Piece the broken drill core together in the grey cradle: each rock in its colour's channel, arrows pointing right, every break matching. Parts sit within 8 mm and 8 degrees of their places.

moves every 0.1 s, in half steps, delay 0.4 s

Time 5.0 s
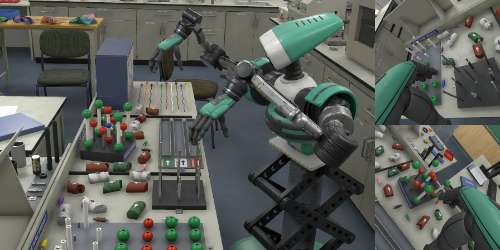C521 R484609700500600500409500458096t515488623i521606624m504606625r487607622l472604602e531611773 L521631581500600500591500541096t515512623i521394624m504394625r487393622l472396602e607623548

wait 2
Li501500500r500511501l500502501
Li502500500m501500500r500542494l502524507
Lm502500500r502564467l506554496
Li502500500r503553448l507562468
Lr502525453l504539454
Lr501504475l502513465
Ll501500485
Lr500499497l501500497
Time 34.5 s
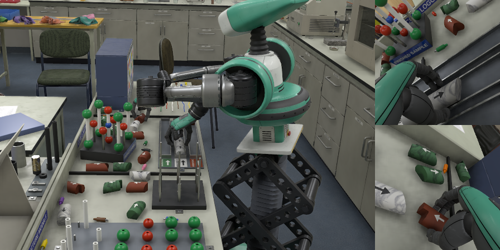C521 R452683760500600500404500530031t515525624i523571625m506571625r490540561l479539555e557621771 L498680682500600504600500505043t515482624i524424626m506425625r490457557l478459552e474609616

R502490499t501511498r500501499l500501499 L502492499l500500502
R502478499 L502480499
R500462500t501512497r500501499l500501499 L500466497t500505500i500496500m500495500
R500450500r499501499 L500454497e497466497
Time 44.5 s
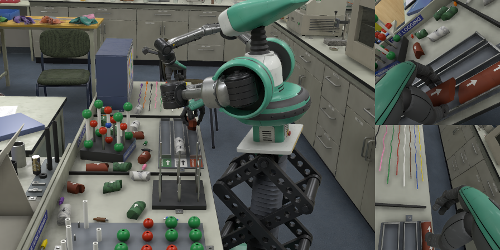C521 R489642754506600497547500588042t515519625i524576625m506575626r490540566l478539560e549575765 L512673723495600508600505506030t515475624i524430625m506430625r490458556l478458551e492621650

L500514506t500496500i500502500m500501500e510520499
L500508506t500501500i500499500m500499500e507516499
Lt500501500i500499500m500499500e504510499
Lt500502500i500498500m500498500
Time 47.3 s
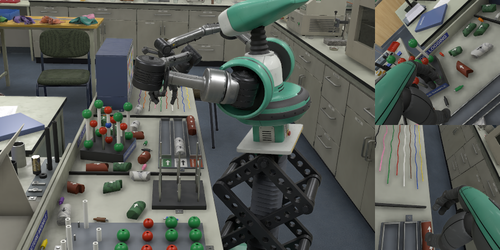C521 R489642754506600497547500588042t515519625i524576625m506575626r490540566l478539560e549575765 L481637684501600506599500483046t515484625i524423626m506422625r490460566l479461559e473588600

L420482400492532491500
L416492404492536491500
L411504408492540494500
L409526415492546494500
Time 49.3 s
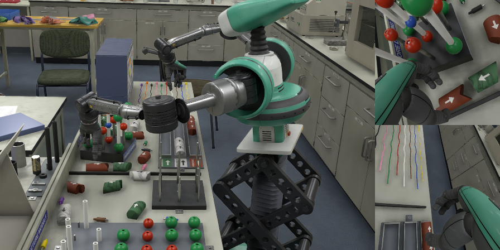C521 R489642754506600497547500588042t515519625i524576625m506575626r490540566l478539560e549575765 L424672631502597478509478403046t515484625i524423626m506422625r490460566l479461559e485609564

L496530493
L498532491
L501530492
L502526493
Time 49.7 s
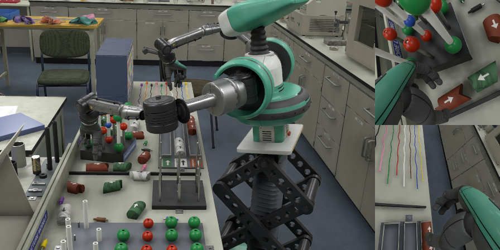C521 R489642754506600497547500588042t515519625i524576625m506575626r490540566l478539560e549575765 L424672631502597478509478403046t515484625i524423626m506422625r490460566l479461559e485609563

L502520496
L502514499501500502500
L498506507507500502500
L499502514514500501500t500497500i500503500m500503500e503502497
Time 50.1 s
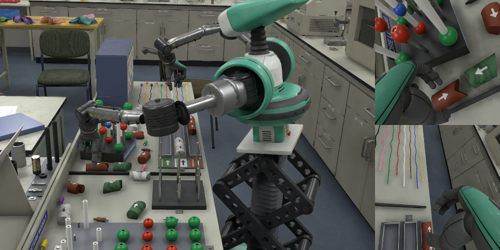C521 R489642754506600497547500588042t515519625i524576625m506575626r490540566l478539560e549575765 L424679629502597478509478403046t515484625i524423626m506422625r490460566l479461559e485611564

L500504516527500504500t500495500i500505500m500505500e510506487
L498504513536500506500t500499500i500506500e519512479
L500506506528500502500t500499500i500506500m500505500
L500512503514500501500t500498500i500501500m500502500
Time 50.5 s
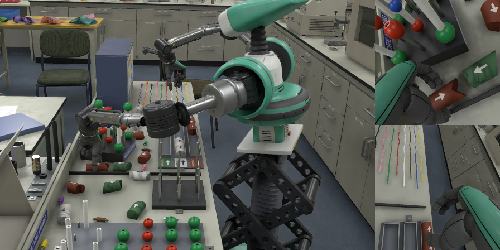C521 R489642754506600497547500588042t515519625i524576625m506575626r490540566l478539560e549575765 L424682629502598480509480403046t515484625i524423626m506422625r490460566l479461559e486612563

Lt501488499i499503499m500503499r500500499l500500499
Lt501476497i499507498m500507498r500500497l500500498
Lt502464493i498513497m500511496l501500497
Lt502468492i499512497m500511496r500500497l501499497
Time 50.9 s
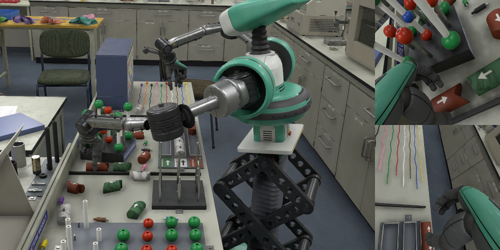C521 R490642753506600497547500588042t515519625i524576625m506575626r490540566l478539560e549575765 L424681633500600499510499400045t515489625i524430626m506428625r490460566l479461559e488613560

Lt502470491i499514496m499513496r500500497
Lt502471491i499515496l501500498
Lt502473492i498514496r500500497l500500498
Lt502476494i498513497m500511497l500500498
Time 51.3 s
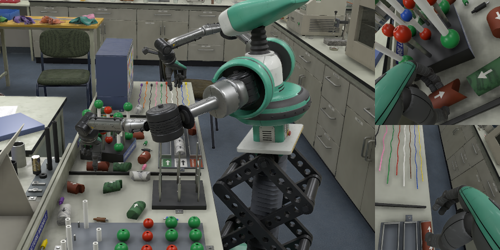C521 R489642754506600497547500588042t515519625i524576625m506575626r490540566l478539560e549575765 L423682633499600500510500400031t516479624i523433625m506432624r490460564l479461557e488614560

Lt502481495i499510497m500508497r499500497l500500498
Lt501485497i500508498m500506498l500499498
Lt501489498i500506499m500505499r500499497l500499498
L500502497t500493499i499504499m500503499r500499498
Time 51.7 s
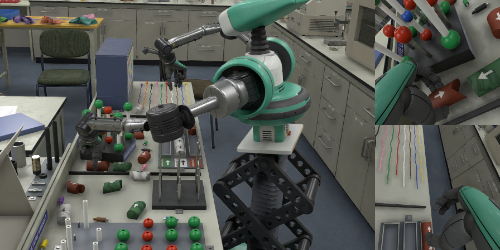C521 R489642754506600497547500588042t515519625i524576625m506575626r490540566l478539560e549575765 L423682633499600501510501400030t515478624i523434625m506433624r491460561l479460554e488614560

L500492497l500499499
L502478499t501493499r500499499l500499499
L500460500t501491499
L503444500t501489498i500505499m500504499r500498499
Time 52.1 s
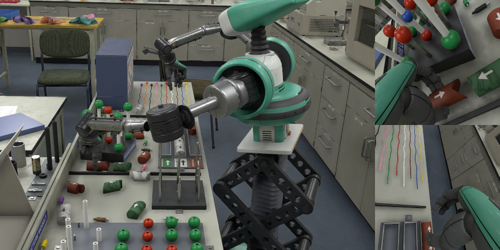C521 R489642754506600497547500588042t515519625i524576625m506575626r490540566l478539560e549575765 L423682633499600501510501400031t515479624i524433625m506432625r490459558l479459552e488614560

L516440491500496500500t499500501i501495501m500497502r500501510l501503509
L531438484500490500500m500496502
L538444483500488500500
L525466489r500500502l500500502
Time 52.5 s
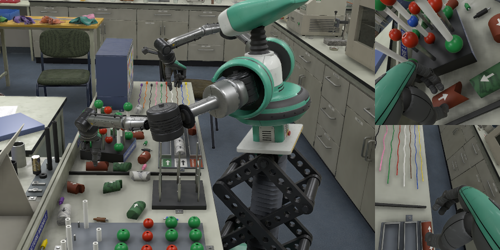C521 R489642754506600497547500588042t515519625i524576625m506575626r490540566l478539560e549575765 L423678633499600501510501400025t516475624i523436624m506434624r490459557l478458551e489613559

hold
L498502501500500497500
hold
L501500502
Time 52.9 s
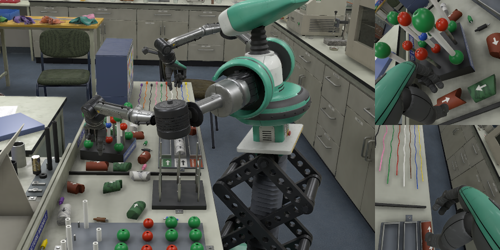C521 R489642754506600497547500588042t515519625i524576625m506575626r490540566l478539560e549575765 L429665630499600500516501401028t515475625i524432625m506431626r490460566l479461560e494608553

hold
L502498499
L500500500
L487510500500504500500t500506500i500494500m500494500
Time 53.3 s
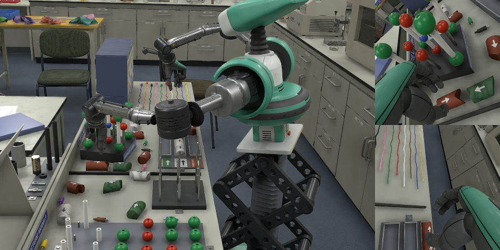C521 R489642754506600497547500588042t515519625i524576625m506575626r490540566l478539560e549575765 L429665630500600500516501401029t515475625i524431625m506431626r490460566l479461560e494608552

L472524501500512500500t500501500i500498500m500498500
L468532506500516500500t500499500i500501500m500501500
L479534515500514500500
L492526515500510500500
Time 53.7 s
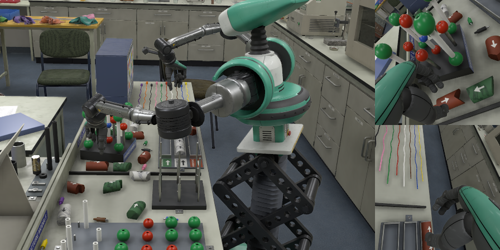C521 R489642754506600497547500588042t515519625i524576625m506575626r490540566l478539560e549575765 L430665630500600501516501401029t515475625i524431625m506431626r490460566l479461560e495608552

L499512508
hold
hold
hold
